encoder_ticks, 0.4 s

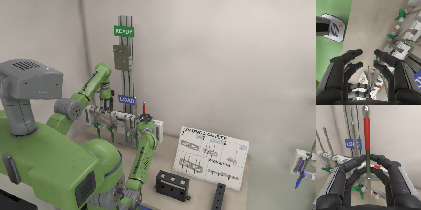R joints -7 8 36 71 57 -39 58, 755 -11 361, 86 52 0, 52 -86 0, 5, tips 18 -11 146, 18 10 146, -18 11 147, -18 -11 146. L joints 0 67 45 4 67 -156 -93, 674 196 407, 0 0 -100, 94 35 0, 27, tips 19 21 147, 18 -21 147, -18 -21 147, -18 21 147. Torso joints 805. Base. Camera -293 -530 1056, 82 34 -46, 39 -92 2
1969,2142,2454,2854,2701,1599,2711,5,18,-11,146,18,10,146,-18,11,147,-18,-11,146,2046,2809,2555,2099,2812,274,994,27,19,21,147,18,-21,147,-18,-21,147,-18,21,147,805,0,0,2048

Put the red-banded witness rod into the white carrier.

1969,2154,2450,2843,2701,1601,2709,0,18,2,140,19,-8,137,-17,-9,138,-18,8,137,2046,2809,2556,2097,2812,273,995,27,19,21,147,18,-22,147,-18,-21,147,-18,21,147,805,0,0,2048
